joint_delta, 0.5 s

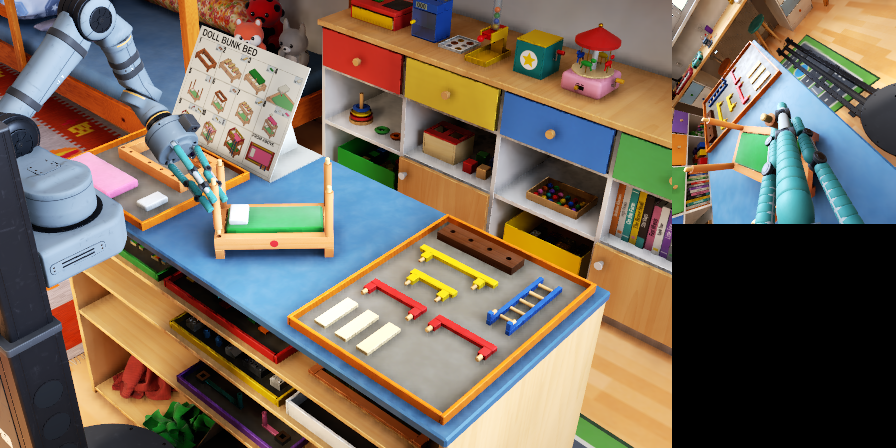R joints -93 90 44 118 -94 75 141, 359 -82 153, -7 -86 -50, -100 9 -1, 26. Torso joints 735. Base. Camera -576 -1314 1106, 61 57 -55, 69 -73 1

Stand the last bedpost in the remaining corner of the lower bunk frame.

R500505501502501484501491 B500500500
